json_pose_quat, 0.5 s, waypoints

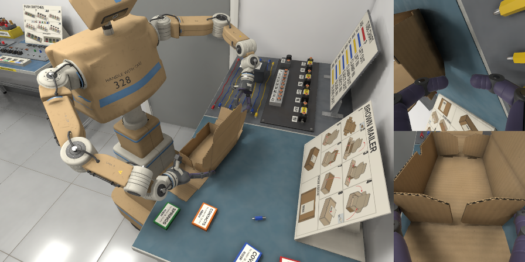R 482 -102 881, 0 91 -41, 100 1 1, 126, tips 0 -82 142, 0 78 144. L 496 241 908, 24 -71 -67, 24 71 -67, 26, tips 0 22 131, 0 -21 130. Base. Camera 895 -563 1643, -47 55 -69, 81 59 -8
{"right": {"position": [0.482, -0.102, 0.881], "rotation": [0.383, -0.591, -0.598, -0.384], "gripper": 0.126, "thumb": [0.000, -0.082, 0.142], "index": [0.000, 0.078, 0.144]}, "left": {"position": [0.496, 0.241, 0.908], "rotation": [0.157, 0.066, 0.910, -0.377], "gripper": 0.026, "thumb": [0.000, 0.022, 0.131], "index": [0.000, -0.021, 0.130]}, "base": [0.000, 0.000, 0.000]}

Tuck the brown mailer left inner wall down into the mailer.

{"right": {"position": [0.481, -0.102, 0.880], "rotation": [0.384, -0.591, -0.597, -0.385], "thumb": [0.000, -0.078, 0.145], "index": [0.000, 0.072, 0.148]}, "left": {"position": [0.497, 0.188, 0.926], "rotation": [0.157, 0.069, 0.903, -0.395], "thumb": [0.000, 0.021, 0.131]}}
